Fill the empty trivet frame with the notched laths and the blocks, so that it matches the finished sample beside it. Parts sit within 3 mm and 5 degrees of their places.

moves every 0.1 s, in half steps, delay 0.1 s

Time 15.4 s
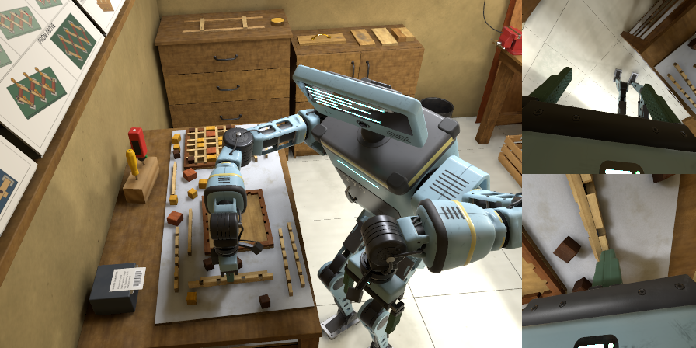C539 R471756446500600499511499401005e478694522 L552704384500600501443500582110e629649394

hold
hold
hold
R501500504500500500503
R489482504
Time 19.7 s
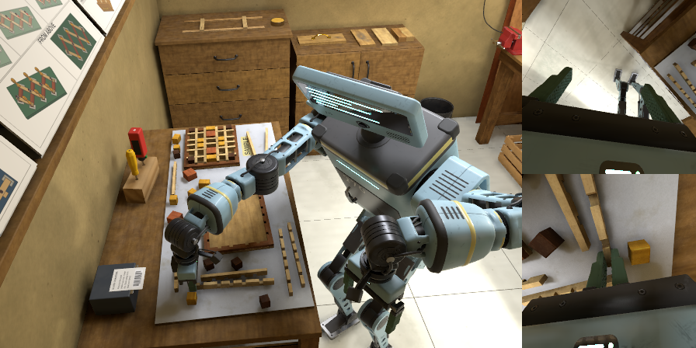C539 R444759442500600499505499400009e497702499 L552704384500600501443500582110e629649394

Re509500493
R502500500500500500500
R500500500
R500492498e488496510
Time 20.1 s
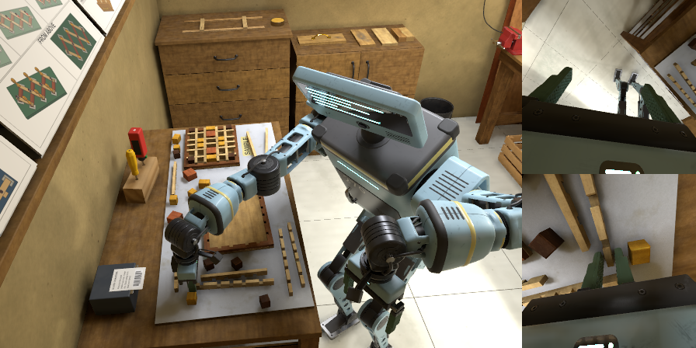C539 R444759442500600499504499400019e499702497 L552705384500600501443500582110e629649394

R498478500e470488524
R504456501e457474534
R516434500e448458549
R532436501500500500500e449460555
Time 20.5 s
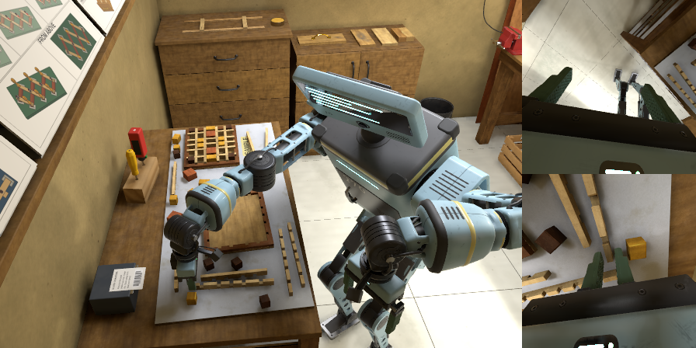C539 R445754442500600500505500400019e493699502 L552705384500600501443500582110e629649394

R550466503
R556486502
R560494503
R574500503
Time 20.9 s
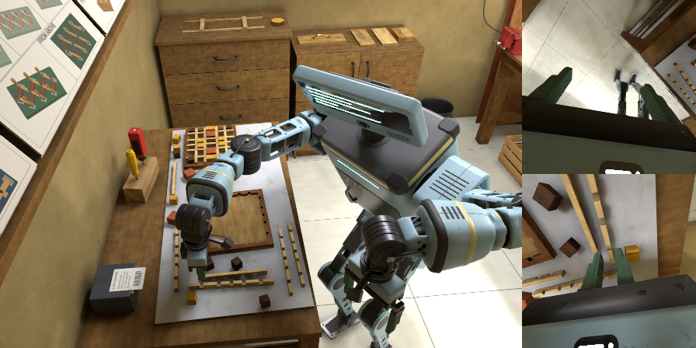C539 R454745442499600499505500400019e484693513 L552704384500600501443500582110e629649394

R586508505
R568518504
R538522502
R516516500
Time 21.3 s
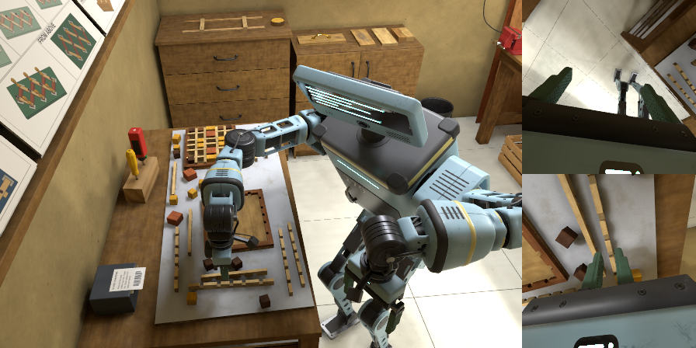C539 R470746443499600499505499400019e480693519 L552704384500600501443500582110e629649394

R506506499
hold
hold
R500514500
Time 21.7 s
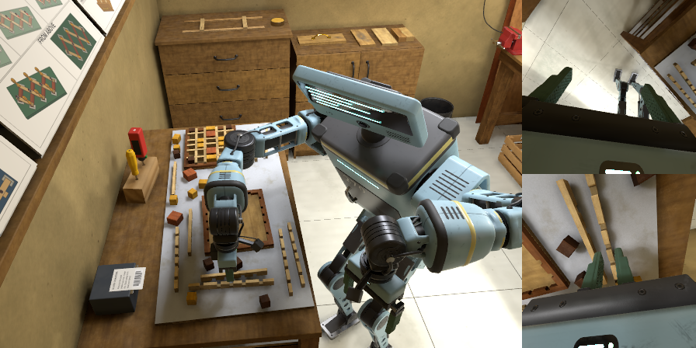C539 R472748443500600499505499400019e479694519 L552704384500600501443500582110e629649394

R500528500
R500546502
R500552500
R500538500
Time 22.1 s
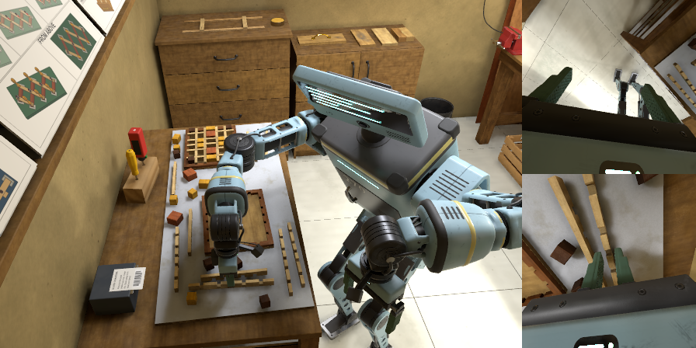C539 R472755443500600499505499400019e479697520 L552705384500600501443500582110e629649394

R500518500
hold
hold
R500500500500498500481
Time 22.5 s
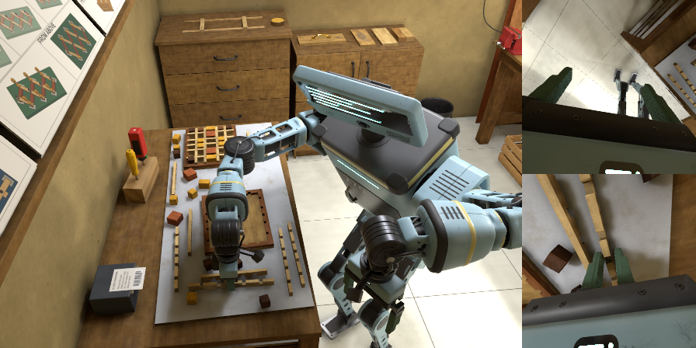C539 R472759443500600499505499400019e479700519 L552704384500600501443500582110e629649394

hold
hold
hold
hold
